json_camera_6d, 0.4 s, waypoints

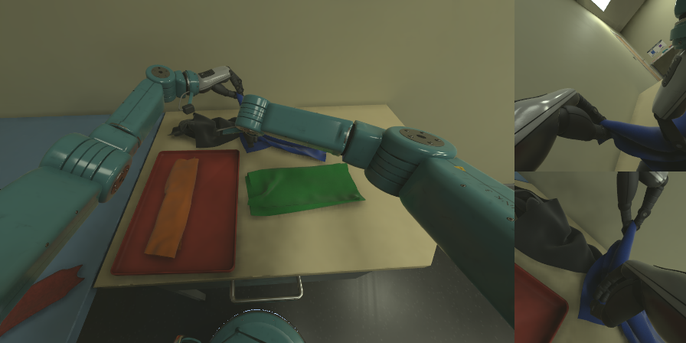R -18 -92 616, 0 57 82, 4 -82 57, 5, tips 17 40 119, 20 57 121, 4 64 123. L -57 -242 599, 58 24 78, -64 73 25, 0, tips 14 -43 125, 22 -49 125, 5 -50 127. Base. Head 0 52. Camera 1237, 0 -62 -78
{"right": {"position": [-0.018, -0.092, 0.616], "rotation": [-0.999, -0.037, 0.022, 0.043, -0.822, 0.568], "gripper": 0.005, "thumb": [0.017, 0.040, 0.119], "index": [0.020, 0.057, 0.121], "middle": [0.004, 0.064, 0.123]}, "left": {"position": [-0.057, -0.242, 0.599], "rotation": [0.503, 0.643, -0.577, -0.641, 0.726, 0.250], "gripper": 0.000, "thumb": [0.014, -0.043, 0.125], "index": [0.022, -0.049, 0.125], "middle": [0.005, -0.050, 0.127]}, "base": [0.000, 0.000, 0.000], "head": [0.001, 0.900]}

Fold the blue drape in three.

{"right": {"position": [-0.018, -0.095, 0.618], "rotation": [-0.999, -0.042, 0.029, 0.051, -0.800, 0.597], "gripper": 0.038, "thumb": [0.015, 0.019, 0.124], "index": [0.022, 0.073, 0.125], "middle": [0.004, 0.074, 0.125]}, "left": {"position": [-0.057, -0.238, 0.607], "rotation": [0.505, 0.644, -0.575, -0.646, 0.724, 0.243], "gripper": 0.000, "thumb": [0.018, -0.073, 0.112], "index": [0.019, -0.032, 0.117], "middle": [0.005, -0.037, 0.120]}, "base": [0.000, 0.000, 0.000], "head": [0.001, 0.886]}
